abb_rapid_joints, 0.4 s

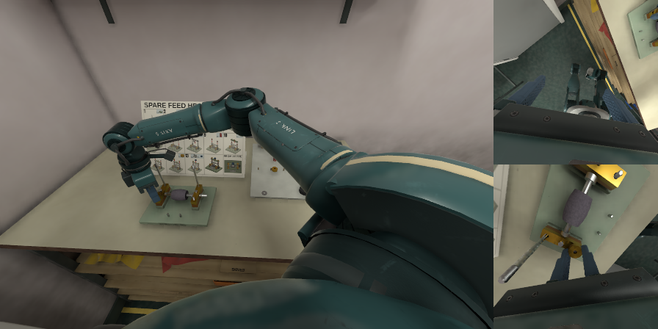R joints 94 16 -105 71 -81 78 149, 541 -66 919, 0 1 -100, -100 8 0, 23. L joints 136 50 -98 122 129 -98 73, 305 177 1165, 0 0 -100, 0 -100 0, 110. Torso joints 393. Base. Head -42 40. Camera 93 -57 1331, 57 -51 -64, -67 -74 0
T_ROB_R: MoveAbsJ [94.2,15.8,-105.0,71.3,-81.1,78.0,148.5], vmax, fine, tool0;
T_ROB_R: g_MoveTo 23.0;
T_ROB_L: MoveAbsJ [135.8,50.2,-98.0,122.0,129.2,-97.8,72.6], vmax, fine, tool0;
T_ROB_L: g_MoveTo 110.0;
Set_torso [393.0];
Set_base [0.0,0.0,0.0];
Set_head [-42.1,39.9];

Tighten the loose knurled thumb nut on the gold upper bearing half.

T_ROB_R: MoveAbsJ [93.9,15.8,-104.5,71.2,-81.4,78.6,141.8], vmax, fine, tool0;
T_ROB_R: g_MoveTo 38.0;
Set_head [-42.0,40.0];
